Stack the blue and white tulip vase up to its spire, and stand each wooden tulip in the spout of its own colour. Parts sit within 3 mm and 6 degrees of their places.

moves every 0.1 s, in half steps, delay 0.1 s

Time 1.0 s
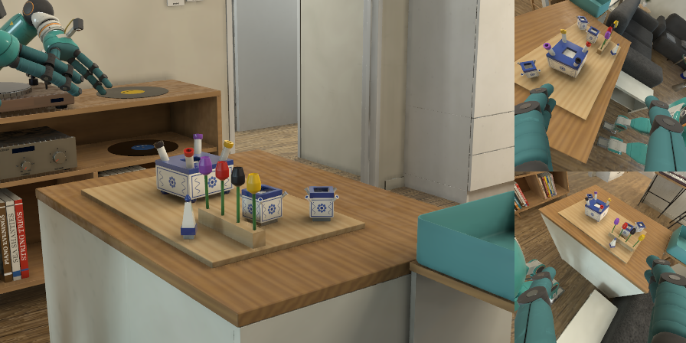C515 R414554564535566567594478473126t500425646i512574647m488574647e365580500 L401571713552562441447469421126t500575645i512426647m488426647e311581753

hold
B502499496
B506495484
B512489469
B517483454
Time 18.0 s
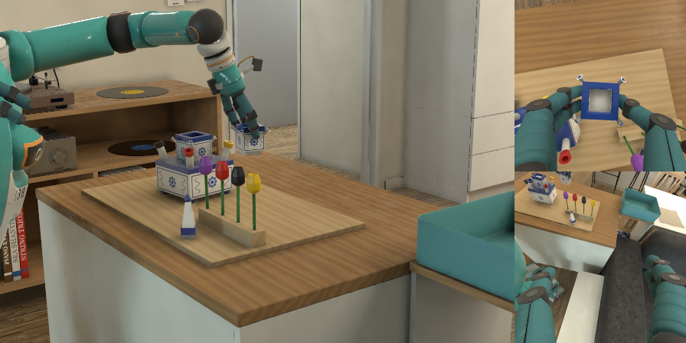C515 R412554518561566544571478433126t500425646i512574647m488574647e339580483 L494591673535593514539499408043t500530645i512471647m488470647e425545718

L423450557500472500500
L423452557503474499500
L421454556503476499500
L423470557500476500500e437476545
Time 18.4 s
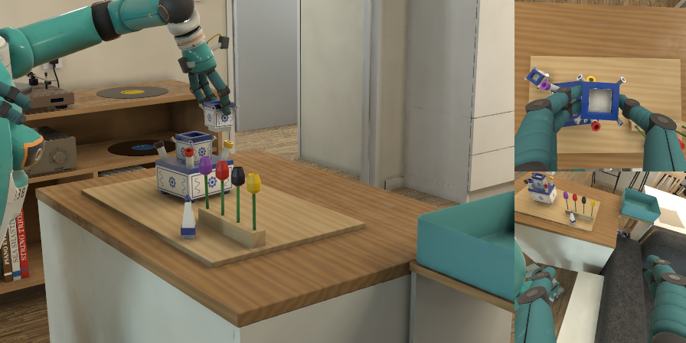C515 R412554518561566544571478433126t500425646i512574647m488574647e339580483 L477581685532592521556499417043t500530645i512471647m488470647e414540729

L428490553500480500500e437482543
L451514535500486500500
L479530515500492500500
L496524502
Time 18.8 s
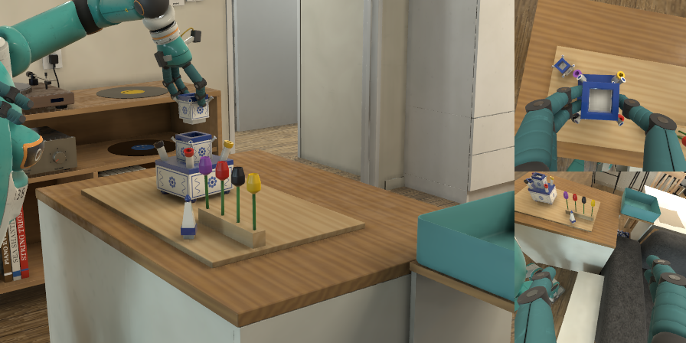C515 R411554518561566544571478433126t500425646i512574647m488574647e339580483 L464580695530592525566498425043t500530645i512471647m488470647e402536738

hold
hold
hold
L499510497501498503500
L500520496
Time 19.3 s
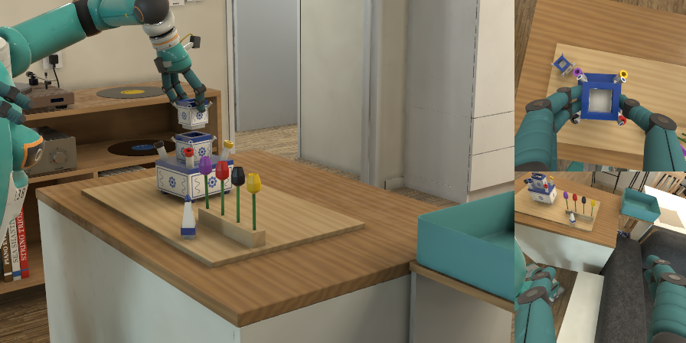C515 R412554518561566544571478433126t500425646i512574647m488574647e339580483 L464583695530592525567498426043t500530645i512471647m488470647e401538738

L499522497
L498518499
L498516499
L500516500
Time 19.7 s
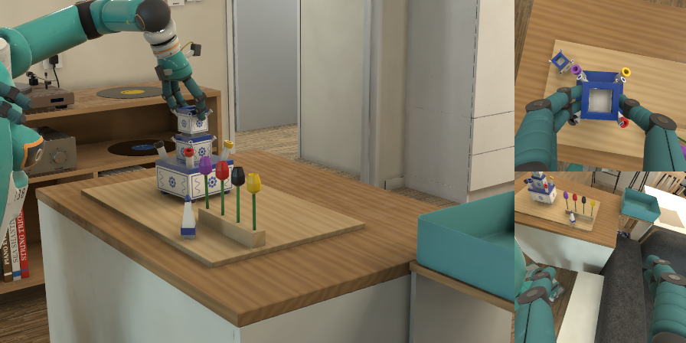C515 R412554518561566544571478433126t500425646i512574647m488574647e339580483 L464587694528592525568499426043t500530645i512471647m488470647e402539738

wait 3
Lt500487496i500511497m500511497
Lt500495499i500504499m500504499
L500498500t500501500i500499500m500499500
L500494500t500502500i500498500m500498500
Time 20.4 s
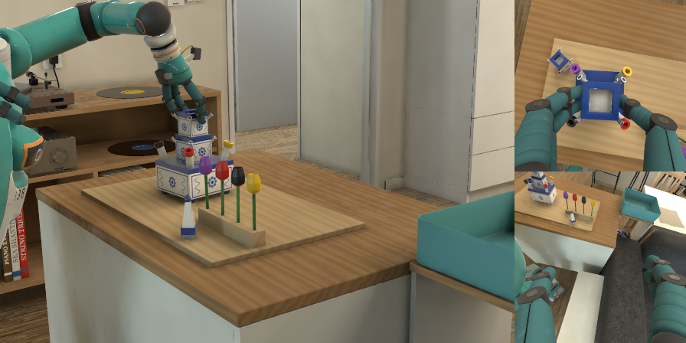C515 R412554518561566544571478433126t500425646i512574647m488574647e339580483 L464589694528592526568499426044t500531645i512470647m488470647e402540738

L500480500t500503500i500497500m500497500
L501464503t500503500i500496500m500496500
L500444514501508503500t500508500i500491500m500491500
L498436532500518504500
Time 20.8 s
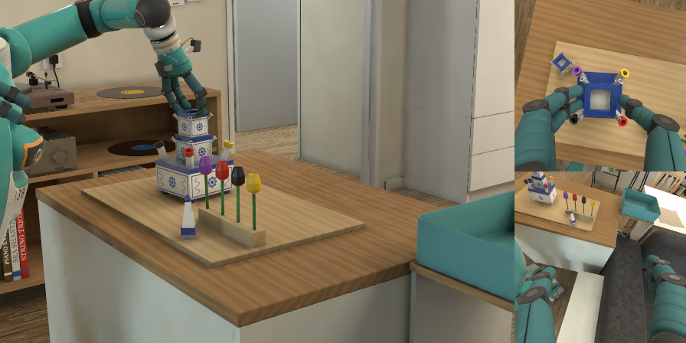C515 R412554518561566544571478433126t500425646i512574647m488574647e339580483 L464583695529592525567499426052t500535645i512466647m488466647e402539738

L496452566498526503500
L493482593498530503500m500498500
L491506603498534503500t500501500
L492522602498536503500e415498529
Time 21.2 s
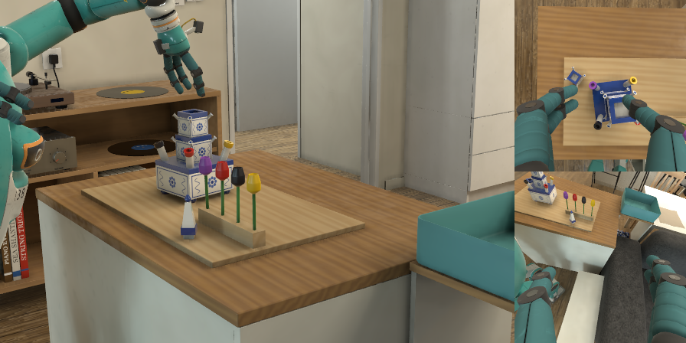C515 R412554518561566544571478433126t500425646i512574647m488574647e339580483 L463575710530594518551500414064t500541645i512460647m488460647e391536743

L492540594499536502500
L493556581499536502500
L494576561499536502500
L495592542500536500500
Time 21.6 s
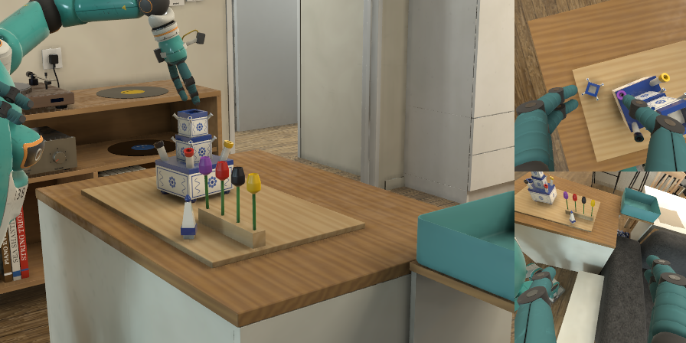C515 R411554518561566544571478433126t500425646i512574647m488574647e339580483 L461585729533594508527499404064t500541645i512460647m488460647e374537748

L496596521501532498500
L498592506499528497500
L500572500498518499500
L498548499500508500500
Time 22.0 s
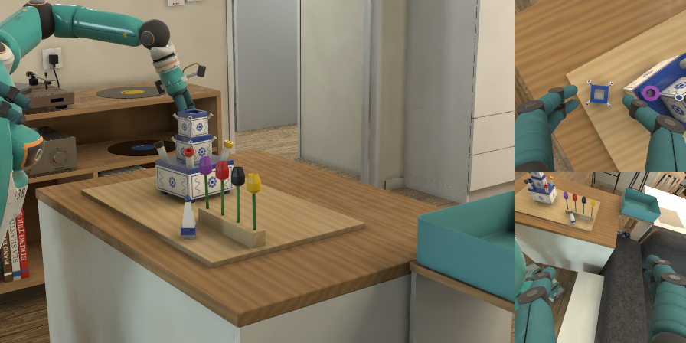C515 R412554518561566544571478433126t500425646i512574647m488574647e339580483 L461605732534594501505499400064t500541645i512460647m488460647e369540750

L498524499
hold
hold
hold
L502514501498500499500t500495500i500505500m500505500
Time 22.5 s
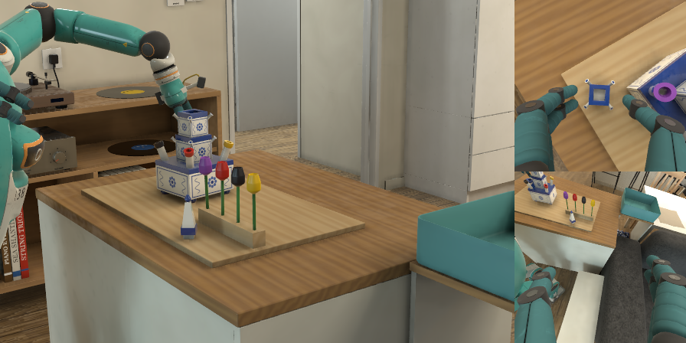C515 R412554518561566544571478433126t500425646i512574647m488574647e339580483 L461609732535594501503499400064t500541645i512460647m488460647e370542750

L503528502
L502540501t500495500i500505500m500505500
L502542501501502498500t500499500i500501500m500501500
L500540500t500494499i500505499m500504499
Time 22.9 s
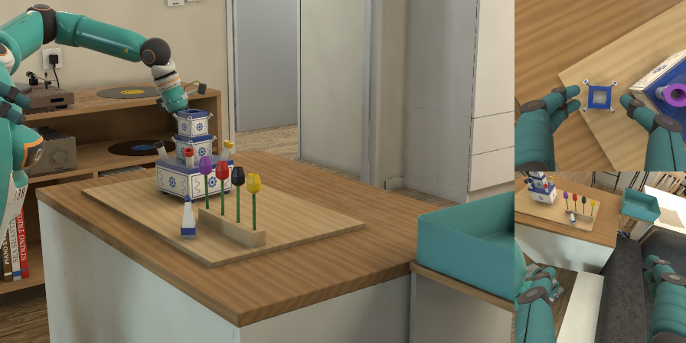C515 R412554518561566544571478433126t500425646i512574647m488574647e339580483 L461614733535594500503499400056t500537645i512464647m488464647e371543750

L500528500t500498500i500503500m500503500
L500516500t500495499i500505499m500505499
Lt500501500i500500501m500501500
Li500499500m500499500
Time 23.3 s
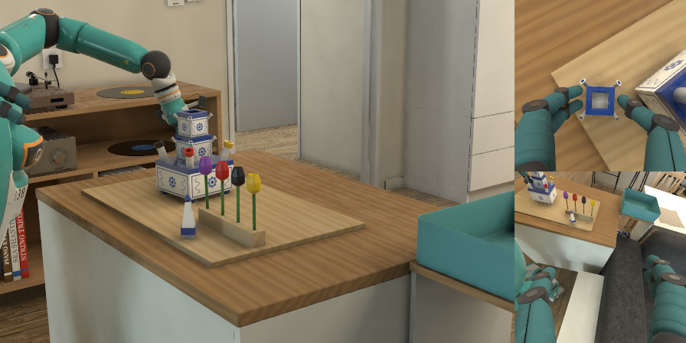C515 R412554518561566544571478433126t500425646i512574647m488574647e339580483 L461621733535593500502499400048t500533645i512468646m488468646e372545751

Lt500502501
Lt500497501i500505500m500504501
Lt500496500i500505500
Lt500495500i500505500m500505500
Lt500495500i500505500m500506500
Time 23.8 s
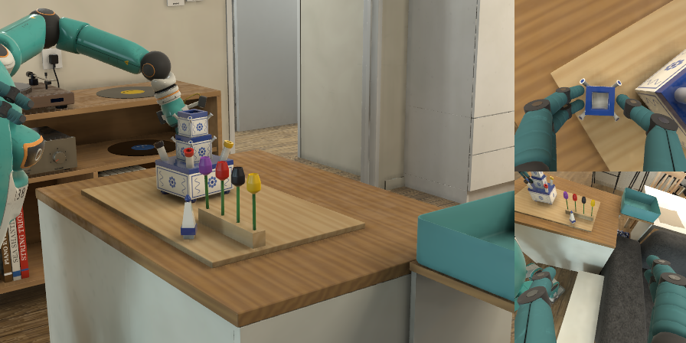C515 R412554518561566544571478433126t500425646i512574647m488574647e339580483 L461621733535594500502499400044t500532646i512470647m488470647e372545751

Lt500495500i500505500m500506500
Lt500495500i500505500m500505500
Lt500499500i500501500m500501500
Lt500494498i500504498m500505498
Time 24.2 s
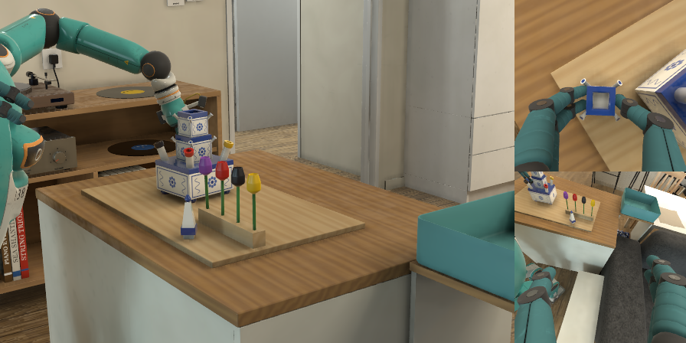C515 R412554518561566544571478433126t500425646i512574647m488574647e339580483 L461621733535593500502499400035t500527646i512475647m488475647e372545751

Lt500488496i500508497m500509497
Lt500484495i500512497m500512496
L500496500
L500478500500498500500m500512496
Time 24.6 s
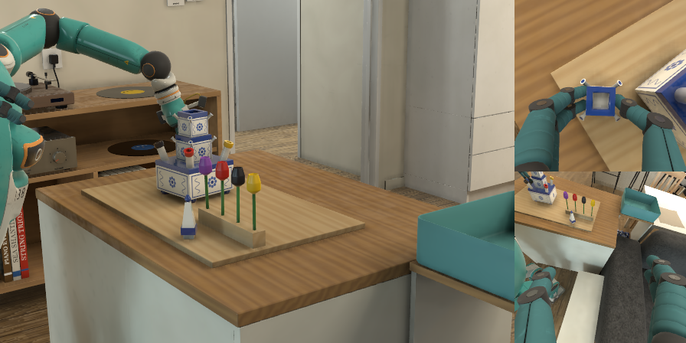C515 R412554518561566544571478433126t500425646i512574647m488574647e339580483 L461621733535594500502499400033t500526645i512476646m488476646e372545751

L500456500500494500500m500512497
L500428500499488502500
L502406501499482502500e493472496
L502394501499478502500e497468493
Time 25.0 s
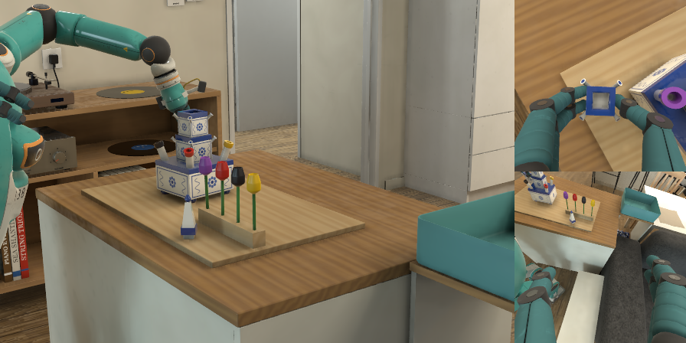C515 R412554518561566544571478433126t500425646i512574647m488574647e339580483 L461609733535594502509499400033t500526645i512476646m488476647e370543750

L502392501501474503500
L500392500501472503500
L501388498500472500500
L502392489502472501500
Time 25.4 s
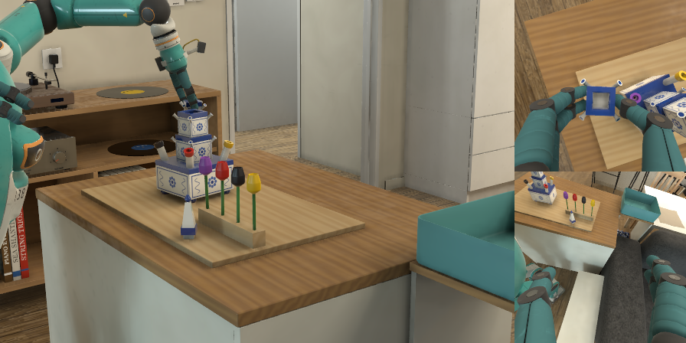C515 R412554518561566544571478433126t500425646i512574647m488574647e339580483 L461586733533594508528499404033t500526645i512476646m488476647e371537749

L505398474502470501500
L507420445500470500500
L508446417501472498500
L508476398503474499500e571488474
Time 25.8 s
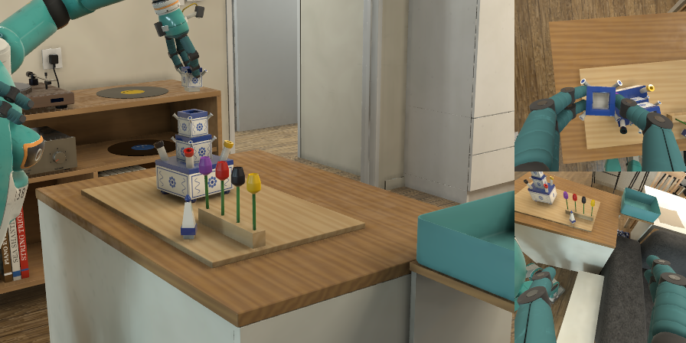C515 R412554518561566544571478433126t500425646i512574647m488574647e339580483 L462567725530594515548498412033t500526645i512476646m488476647e379534747

L509500394501474498500e573486468
L508512396501476498500e575494465
L507516404501478498500e573502464
L507518431499484497500e553500470
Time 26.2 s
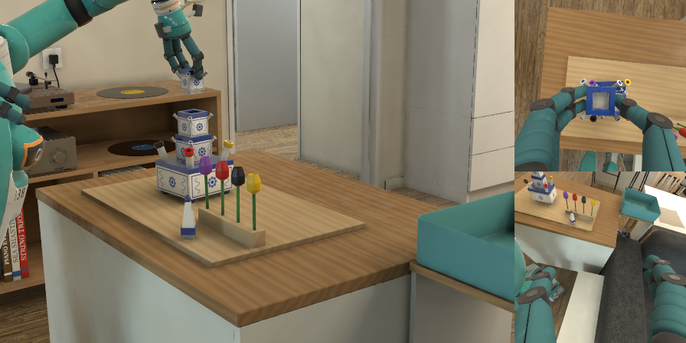C515 R412554518561566544571478433126t500425646i512574647m488574647e339580483 L464567702528594522563500422033t500526645i512476646m488476647e394532741

L503520459498492499500e530504483
L499516483e512504493
hold
hold
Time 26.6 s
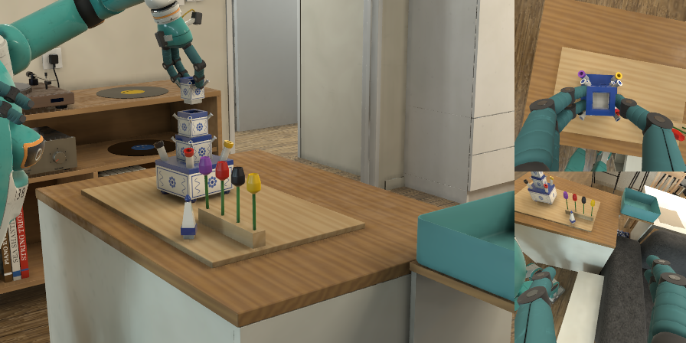C515 R412554518561566544571478433126t500425646i512574647m488574647e339580483 L464570695527594523567499426033t500526645i512476646m488476647e402533736

hold
L498510499
L498522499499500502500
L498524499
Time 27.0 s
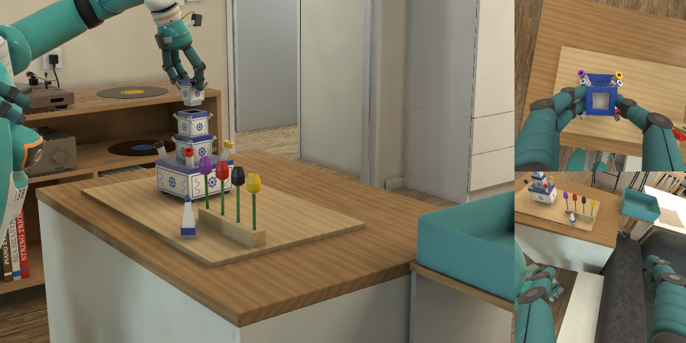C515 R412554518561566544571478433126t500425646i512574647m488574647e339580483 L464571694527594523567499426033t500526645i512476646m488476647e402533736

L501520498
L500518500
L500516500
L500510500
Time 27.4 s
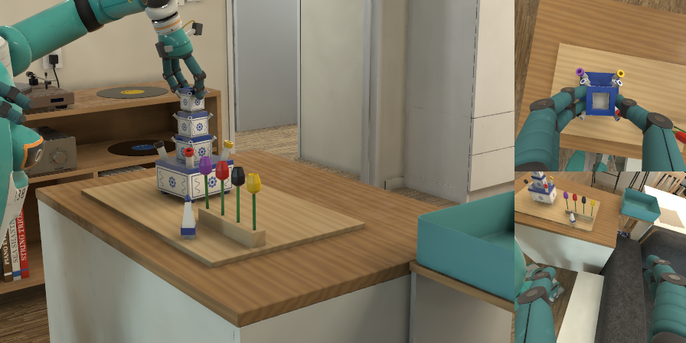C515 R412554518561566544571478433126t500425646i512574647m488574647e339580483 L464576694526594522567499426033t500526645i512476646m488476647e402535737

hold
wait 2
Lt500492498i500506499m500506499
L500498500t500499500i500501500m500501500
L500496500t500502500i500499500m500499500
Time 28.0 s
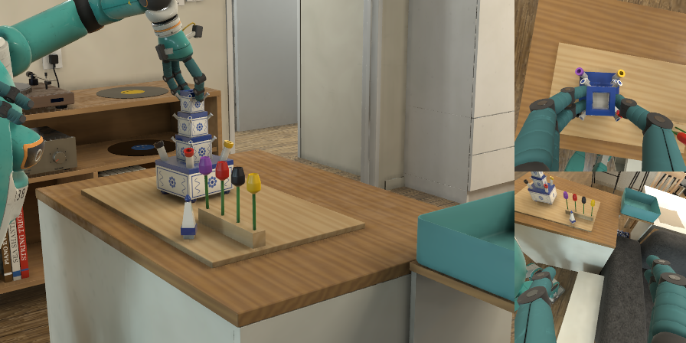C515 R412554518561566544571478433126t500425646i512574647m488574647e339580483 L464577694526594522567499426033t500526645i512475647m488476647e402535737

L500494500t500503500i500497500m500497500
L500480500t500503500i500496500m500496500
L499464497t500507500i500492500m500492500
L501442484499506502500t500507500i500492500m500492500
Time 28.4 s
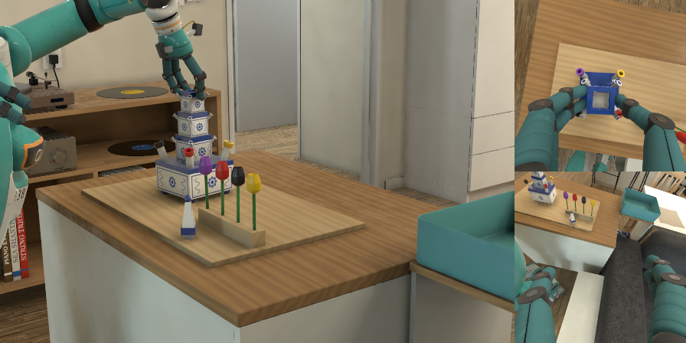C515 R412554518561566544571478433126t500425646i512574647m488574647e339580483 L464575694526594522567499426040t500529645i512473647m488473647e402535737

L501434465501512503500e516462475
L502452435501514503500e530456460
L503480407501516503500e538458453
L503502395498520503500t500501500e545468445
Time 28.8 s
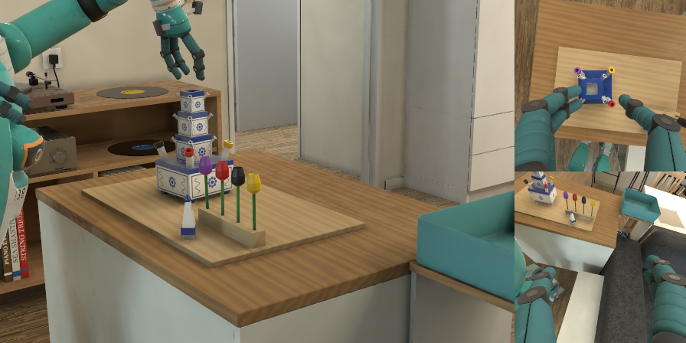C515 R411554518561566544571478433126t500425646i512574647m488574647e339580483 L464563687526594520562500421053t500536645i512465647m488465647e406528732

L502514394498522503500e549486446
L503516395498522503500e552494441
L503520395498522503500
L503520395499522502500
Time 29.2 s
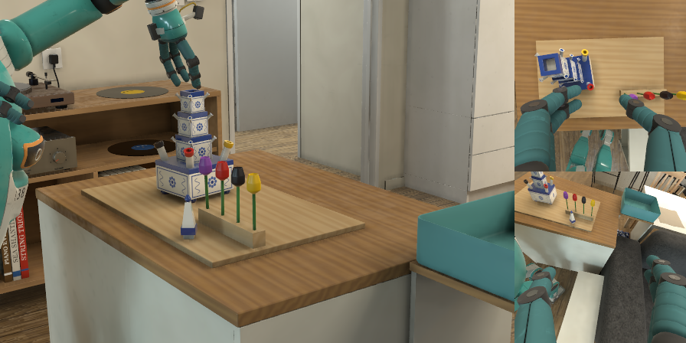C515 R412554518561566544571478433126t500425646i512574647m488574647e339580483 L465565664527595515549500413054t500536645i512465647m488465647e416523719

L503518392499524502500
L502518394497524501500
L502522397497524501500
L503538402497524501500
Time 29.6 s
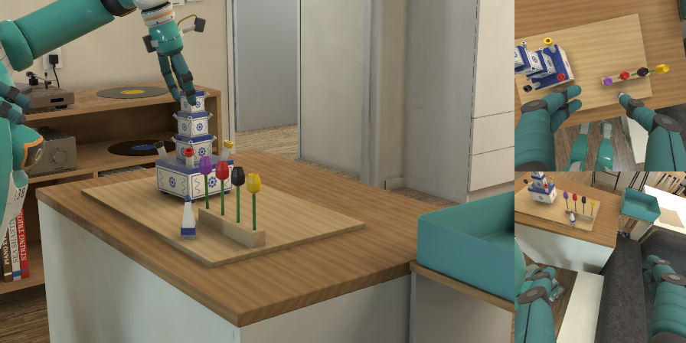C515 R412554518561566544571478433126t500425646i512574647m488574647e339580483 L466569641527596510533501406054t500536645i512465647m488465647e427524704

L501554413499522502500
L501576436499522502500e525534461
L500592460497522501500
L499604480497522501500
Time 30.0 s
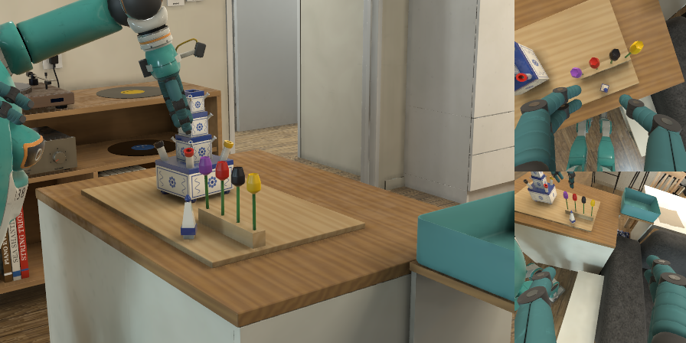C515 R412554518561566544571478433126t500425646i512574647m488574647e339580483 L467580622528596505517500401054t500536645i512465647m488465647e434529692

L500604493498520499500
L498604499498518499500
L499594502498516499500
L499574502498512499500
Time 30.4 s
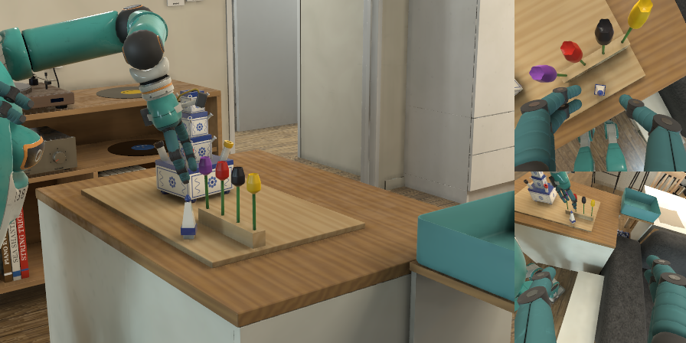C515 R412554518561566544571478433126t500425646i512574647m488574647e339580483 L467603619528596500502499400054t500536645i512465647m488465647e437542692

L500550500
L498526499
hold
hold
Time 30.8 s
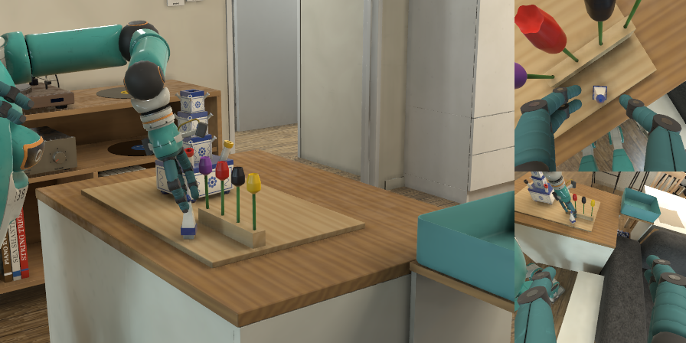C515 R412554518561566544571478433126t500425646i512574647m488574647e339580483 L467614619529596498497499400054t500536645i512465647m488465647e437549693

hold
L502514501t500495500i500505500m500505500
L502528501
L502542501t500495500i500505500m500506500
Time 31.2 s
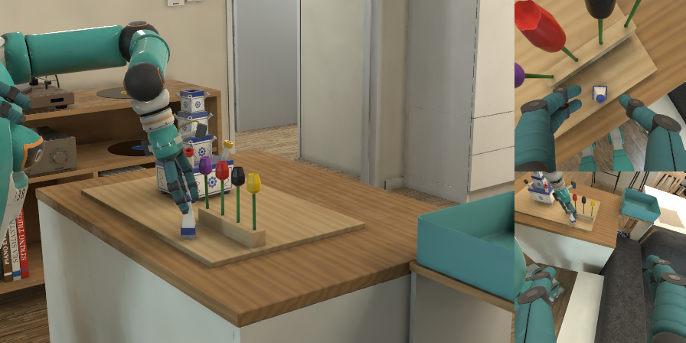C515 R412554518561566544571478433126t500425646i512574647m488574647e339580483 L467616620529596498497499400053t500536645i512466647m488466647e438550693

L501544498t500498500i500502500m500502500
L500542500t500493499i500505499m500506499
L500530500t500497499i500503499m500503499
L500516500t500493499i500506499m500506499
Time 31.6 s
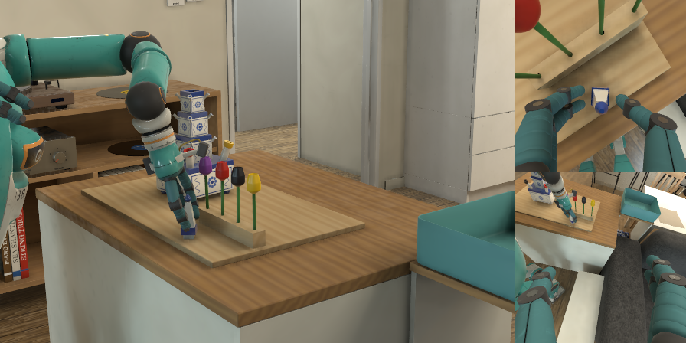C515 R412554518561566544571478433126t500425646i512574647m488574647e339580483 L467624620529596498497499400042t500530645i512471647m488471647e438555693

Lt500501500i500499500m500499500
Lt500502501i500499501
hold
Lt500497500i500504500m500504500
Lt500495500i500505500
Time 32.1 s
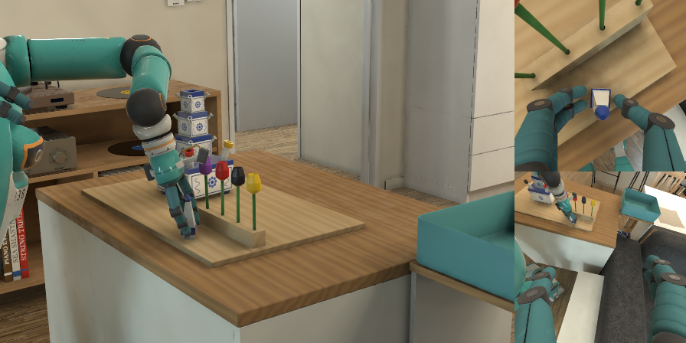C515 R412554518561566544571478433126t500425646i512574647m488574647e339580483 L467627620529596498497499400039t500528645i512472647m488473646e438557693

Lt500495500i500505500
Lt500496500i500505500m500504500
Lt500495500i500505500m500504500
Lt500495500i500505500m500504500
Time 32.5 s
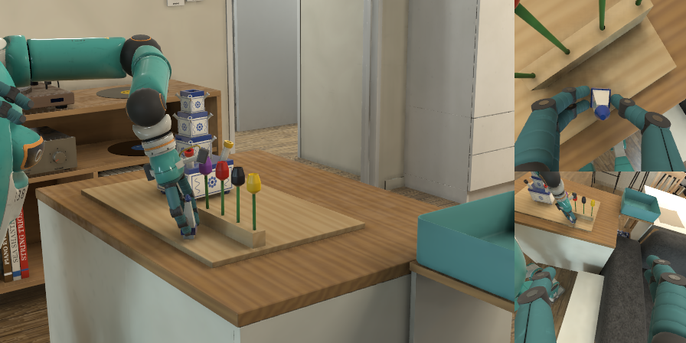C515 R412554518561566544571478433126t500425646i512574647m488574647e339580483 L467627620529596498497499400028t500523645i512478647m488478646e438557693

Lt500499500i500501500m500499500
Lt500496498i500504498m500503499
Lt500492497i500507497m500506498
Lt500489496i500509497m500509497
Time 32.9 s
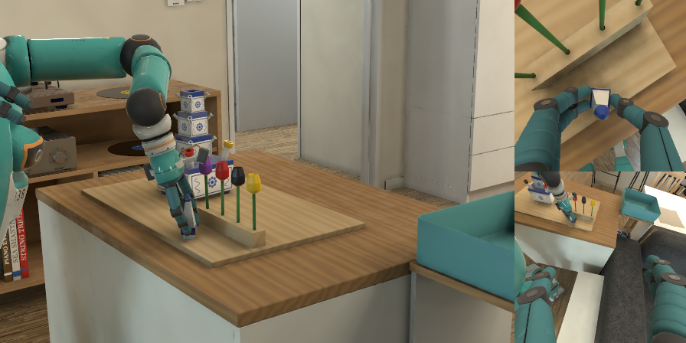C515 R412554518561566544571478433126t500425646i512574647m488574647e339580483 L467627620529596498497499400024t500521645i512480646m488479646e438557693

L500496500m500508498
L498482503
L495464511500496500500e495470511
L486446529500490500500
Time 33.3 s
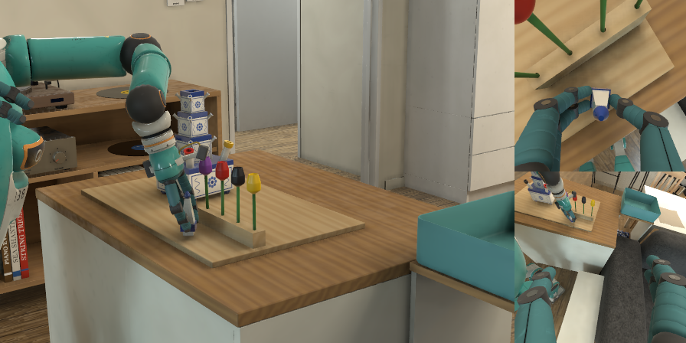C515 R412554518561566544571478433126t500425646i512574647m488574647e339580483 L467624620529596498497499400024t500521645i512480646m488480646e438556693

L476436549499484502500
L468434565501478503500
L465432573501476503500
L465432573501474503500
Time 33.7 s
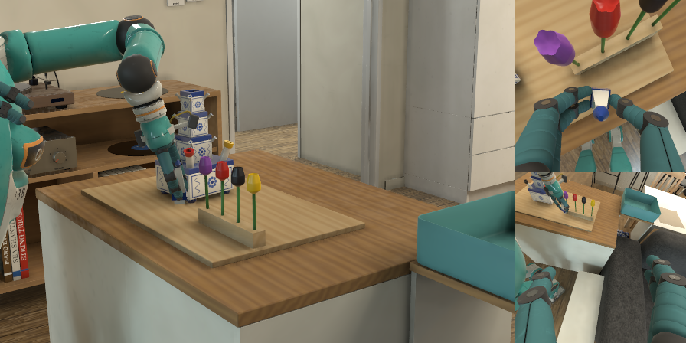C515 R412554518561566544571478433126t500425646i512574647m488574647e339580483 L461610631528596502510499401024t500521645i512480646m488480646e434547702

L466432571502474501500
L470432573502472501500
L477432576502472501500e452456557
L485432578502472501500e446454554
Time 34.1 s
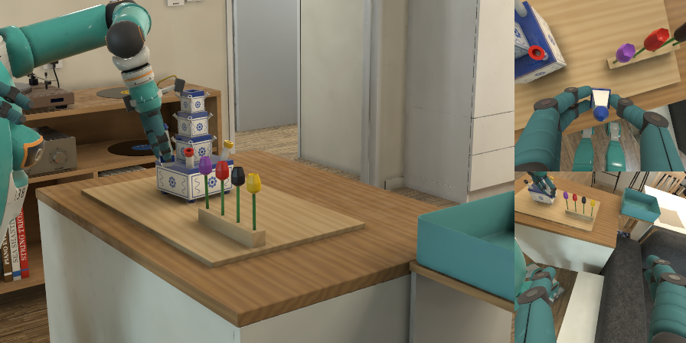C515 R412554518561566544571478433126t500425646i512574647m488574647e339580483 L454596647526596507530499405024t500521645i512480646m488480646e426538714

L494432579502472501500
L502434578500472500500
L510434578500472500500
L513434580503474499500
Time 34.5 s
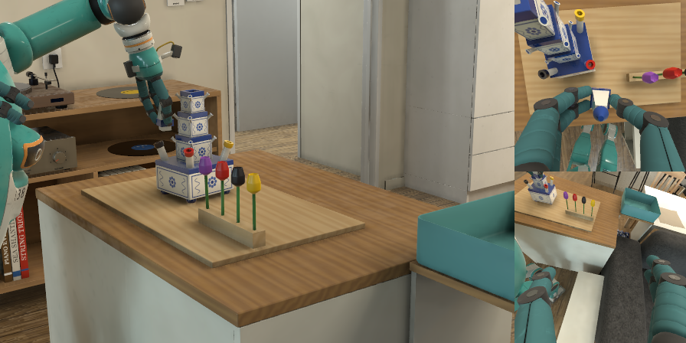C515 R412554518561566544571478433126t500425646i512574647m488574647e339580483 L453581664525596512549498413024t500521645i512480646m488480646e414530726

L516434579503476499500
L515438576501478498500
L514446571501480498500
L516466556503486499500
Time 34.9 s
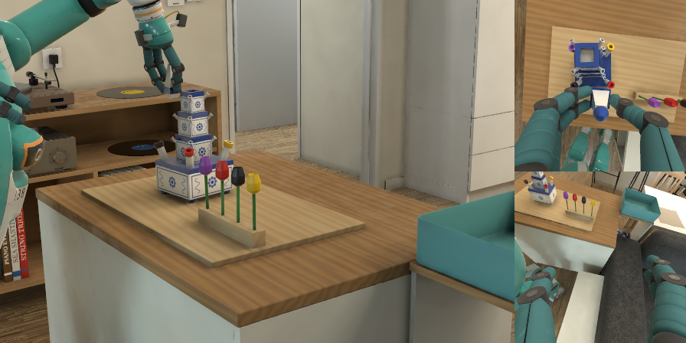C515 R412554518561566544571478433126t500425646i512574647m488574647e339580483 L456566683522596517565499424024t500521645i512480646m488480646e402525733

L515488536503494499500
L510500518
L504500505501498498500
hold
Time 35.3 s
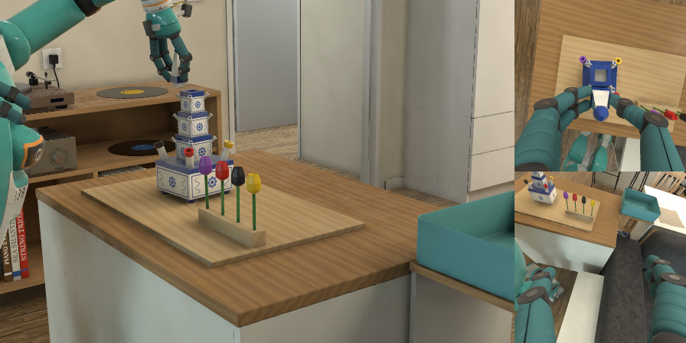C515 R412554518561566544571478433126t500425646i512574647m488574647e339580483 L458565688522596519567499426024t500521645i512480646m488480646e401526734

hold
L511502509
L521504519499498502500e500500500
L525506523e500500500
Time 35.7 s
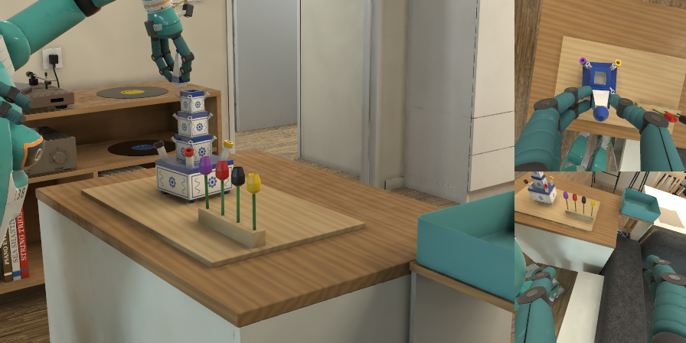C515 R412554518561566544571478433126t500425646i512574647m488574647e339580483 L459565689522596519567499426024t500521645i512480646m488480646e401526734

L524506522501498503500
L518508516
L511512509
L505514503
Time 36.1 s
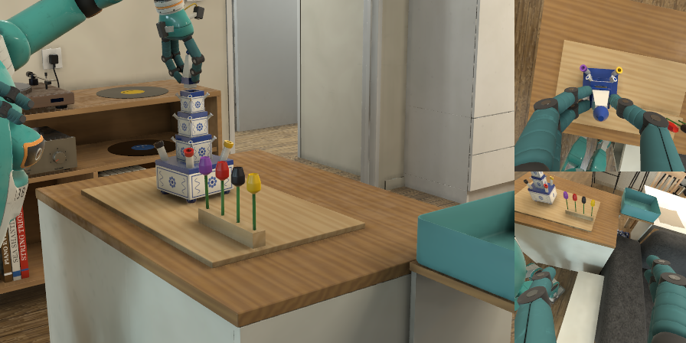C515 R412554518561566544571478433126t500425646i512574647m488574647e339580483 L464566693520596519568500427024t500521645i512480646m488480646e401526734

L502516501
L500516500
L500516500
L498510499
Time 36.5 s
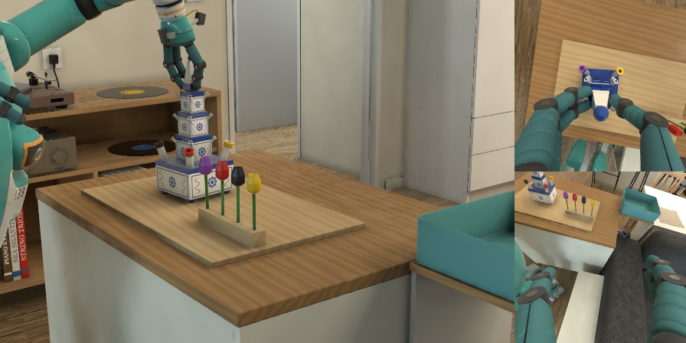C515 R412554518561566544571478433126t500425646i512574647m488574647e339580483 L464570694520596519568500427024t500521645i512480646m488480646e402528735

L498504499499500502500
hold
hold
L500504500t500492498i500506499m500506499
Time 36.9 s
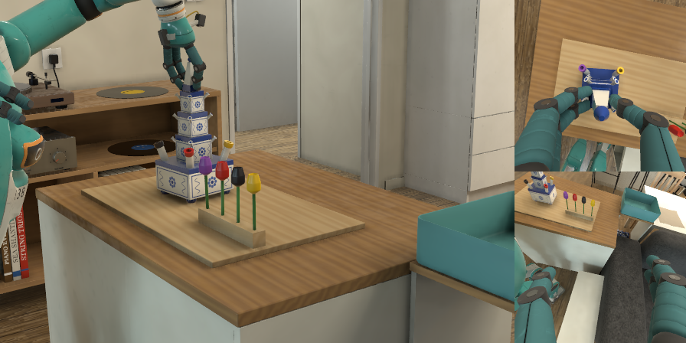C515 R412554518561566544571478433126t500425646i512574647m488574647e339580483 L464570694520596519568501427023t500521645i512480646m488480646e402528735

L500502500t500497499i500502499m500502499
Lt500501500i500499500m500499500
L498500499t500502500i500498500m500498500
L489492491t500503500i500497500m500496500
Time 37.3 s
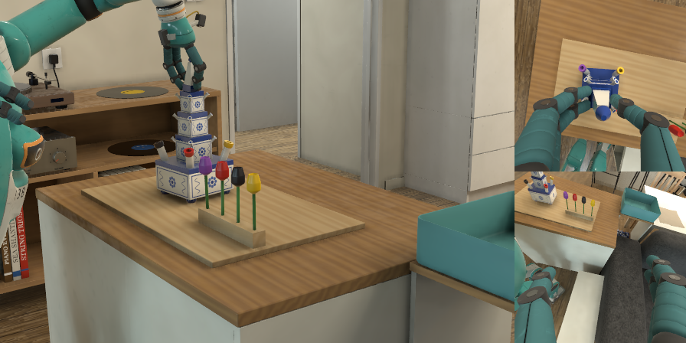C515 R412554518561566544571478433126t500425646i512574647m488574647e339580483 L464570694519596519568501427027t500523645i512479646m488479646e402528735

L479482477498498499500t500504500i500495500m500495500
L475476458495492497500t500508500i500491500m500492501
L477480440492486495500
L496494428487478491500
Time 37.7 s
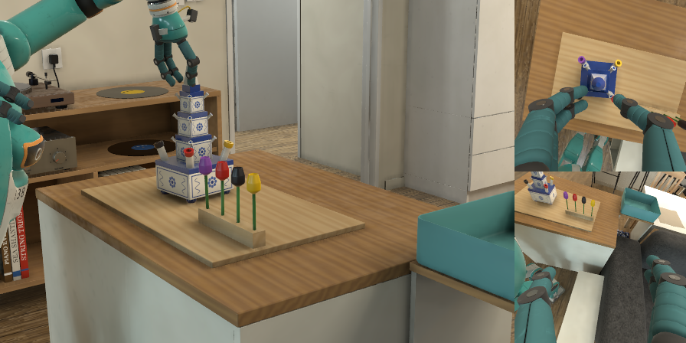C515 R411554518561566544571478433126t500425646i512574647m488574647e339580483 L460567687520596517571498430039t500529646i512473647m488473646e402527734

L518512424482472491500m500498500e536494471
L529520426479470491500
L532522432479470491500m500499500
L531524437479470491500
